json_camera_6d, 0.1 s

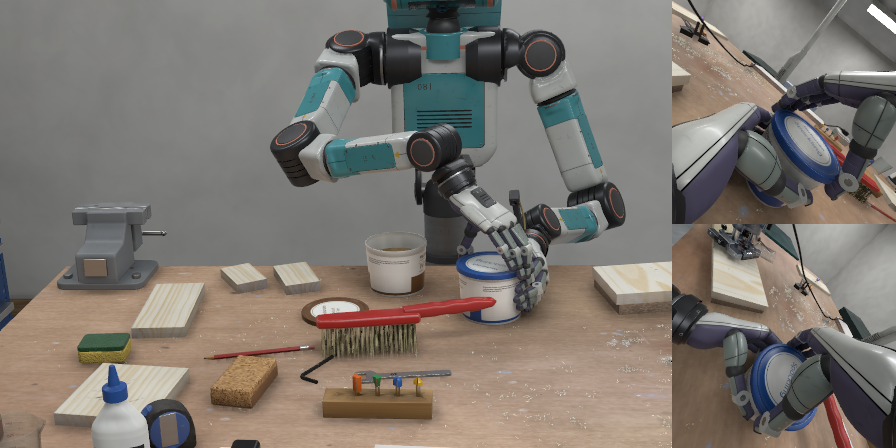R 265 67 1717, 4 95 31, 80 15 -58, 93, tips 16 -12 121, 22 109 115, 4 111 119, -12 111 116, -29 103 97. L 269 98 1722, -80 41 -44, -55 -24 80, 93, tips 15 9 123, 21 -105 119, 4 -102 123, -13 -100 119, -28 -96 101. Camera 1592, -5 -95 -31
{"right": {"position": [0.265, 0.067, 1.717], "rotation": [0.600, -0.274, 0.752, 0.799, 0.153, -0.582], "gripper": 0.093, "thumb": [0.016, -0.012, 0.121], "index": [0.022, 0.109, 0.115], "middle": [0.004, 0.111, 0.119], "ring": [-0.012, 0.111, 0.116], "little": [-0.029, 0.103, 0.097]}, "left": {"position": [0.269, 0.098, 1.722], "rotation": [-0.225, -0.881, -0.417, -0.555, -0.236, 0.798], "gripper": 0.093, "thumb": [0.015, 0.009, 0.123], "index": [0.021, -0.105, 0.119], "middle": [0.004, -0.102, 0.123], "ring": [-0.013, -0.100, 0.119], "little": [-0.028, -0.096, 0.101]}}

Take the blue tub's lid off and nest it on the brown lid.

{"right": {"position": [0.266, 0.066, 1.715], "rotation": [0.599, -0.274, 0.752, 0.799, 0.147, -0.583], "gripper": 0.092, "thumb": [0.017, 0.052, 0.112], "index": [0.021, 0.074, 0.120], "middle": [0.005, 0.090, 0.121], "ring": [-0.011, 0.104, 0.119], "little": [-0.029, 0.103, 0.097]}, "left": {"position": [0.267, 0.100, 1.723], "rotation": [-0.227, -0.879, -0.419, -0.553, -0.238, 0.798], "gripper": 0.082, "thumb": [0.019, -0.062, 0.107], "index": [0.021, -0.065, 0.122], "middle": [0.004, -0.079, 0.123], "ring": [-0.012, -0.089, 0.121], "little": [-0.028, -0.097, 0.102]}}
